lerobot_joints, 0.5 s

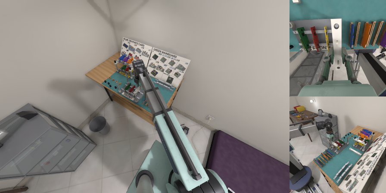R joints -54 95 118 115 0 -95 54, 457 559 168, 0 0 -100, 0 -100 0, 21. Torso joints 647. Base. Camera 15 210 826, 47 32 -82, 56 -83 0
{"j1.pos": -54.0, "j2.pos": 94.9, "j3.pos": 118.2, "j4.pos": 114.9, "j5.pos": -0.2, "j6.pos": -94.8, "j7.pos": 53.9, "grip.pos": 22, "t1.pos": 647.1, "forward.pos": 0.0, "left.pos": 0.0, "turn_left.pos": 0.0}

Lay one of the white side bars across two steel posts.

{"j1.pos": -54.0, "j2.pos": 93.6, "j3.pos": 117.6, "j4.pos": 114.3, "j5.pos": -0.2, "j6.pos": -93.6, "j7.pos": 53.9, "grip.pos": 0, "t1.pos": 647.1, "forward.pos": 0.1, "left.pos": -0.2, "turn_left.pos": 0.0}
